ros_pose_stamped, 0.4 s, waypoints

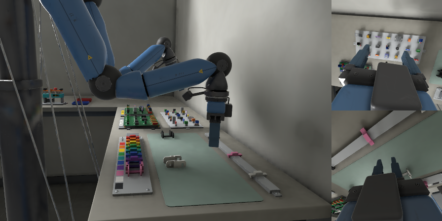R 544 -196 61, 0 0 -100, -22 -97 0, 27. L 492 391 182, 39 16 -91, 3 -99 -16, 94. Base. Camera 368 -916 278, 4 98 -17, 100 -4 2
right_pose: {position: {x: 0.5442, y: -0.1962, z: 0.0611}, orientation: {x: 0.994, y: -0.113, z: -0.002, w: 0.001}}
right_gripper: {position: 0.0265}
left_pose: {position: {x: 0.4918, y: 0.3908, z: 0.1821}, orientation: {x: -0.977, y: 0.000, z: -0.198, w: 0.084}}
left_gripper: {position: 0.0940}
base: {forward: 0.0000, left: 0.0000, turn_left: 0.000}

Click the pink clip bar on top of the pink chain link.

right_pose: {position: {x: 0.6116, y: -0.1709, z: 0.0490}, orientation: {x: 0.999, y: 0.050, z: 0.002, w: -0.002}}
left_pose: {position: {x: 0.4918, y: 0.3907, z: 0.1819}, orientation: {x: -0.977, y: 0.000, z: -0.198, w: 0.084}}
base: {forward: 0.0001, left: 0.0001, turn_left: 0.000}
